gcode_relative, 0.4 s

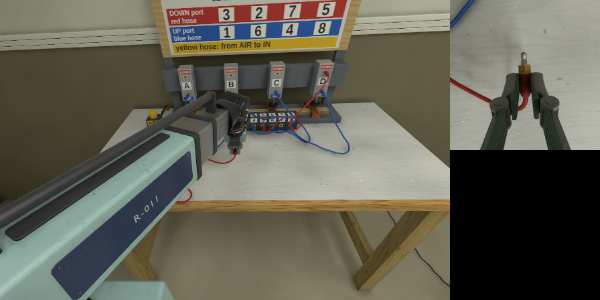R 640 -238 74, 33 0 -95, -1 -100 -1, 13. Base. Camera 27 -236 563, 78 4 -62, 2 -100 -5

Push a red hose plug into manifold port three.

G91 G1 X100.7 Y-34.5 Z-16.6 A0.0 B0.0 C0.0 S0.0
